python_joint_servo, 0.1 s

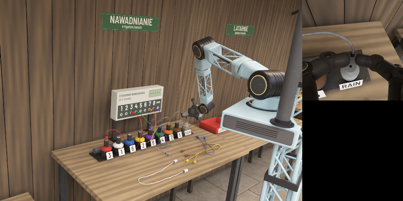R joints 25 74 -23 97 -18 -51 117, 717 -550 157, 73 -41 -54, -47 -88 4, 7, tips 0 -16 158, 30 94 177, 0 14 160, -30 94 177. Torso joints 776. Camera -219 1374 868, 53 -80 -28, -82 -57 8
arm.servo_j([0.438, 1.285, -0.408, 1.696, -0.317, -0.886, 2.037])
arm.gripper.move(0.007)
arm.move_thumb(0.000, -0.016, 0.158)
arm.move_index(0.030, 0.094, 0.177)
arm.move_middle(0.000, 0.014, 0.160)
arm.move_ring(-0.030, 0.094, 0.177)
torso.move(0.776)

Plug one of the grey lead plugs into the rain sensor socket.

arm.servo_j([0.443, 1.298, -0.404, 1.676, -0.319, -0.880, 2.038])
arm.gripper.move(0.000)
arm.move_thumb(0.000, 0.002, 0.146)
arm.move_middle(0.000, -0.014, 0.141)
